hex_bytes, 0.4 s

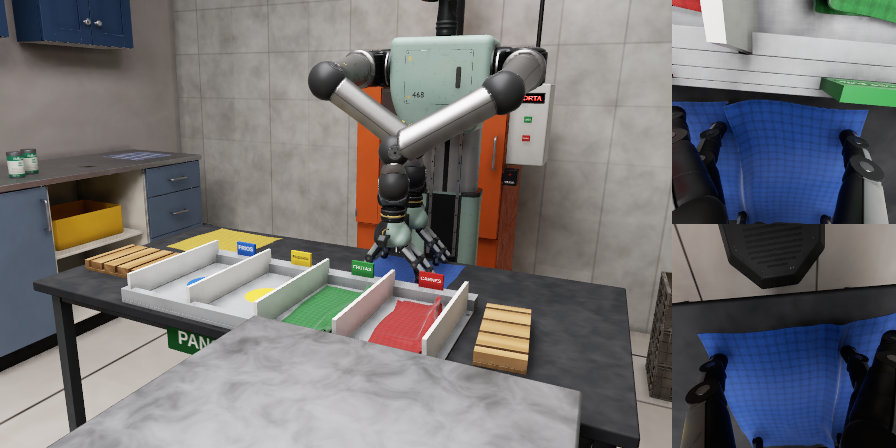R 211 451 1399, 1 100 -1, 89 -2 -45, 126, tips 0 -77 145, 23 103 129, 0 73 146, -23 102 129. L 142 451 1230, 1 100 -1, -90 2 44, 126, tips 0 76 145, 23 -102 129, 0 -74 146, -23 -102 129. Base. Camera 460, 0 25 97, 100 -1 0

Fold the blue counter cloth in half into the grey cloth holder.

8008007868008008000008008048118008008008008008008008008008017F6783800800800000800800800800800800800800800800800800800800800
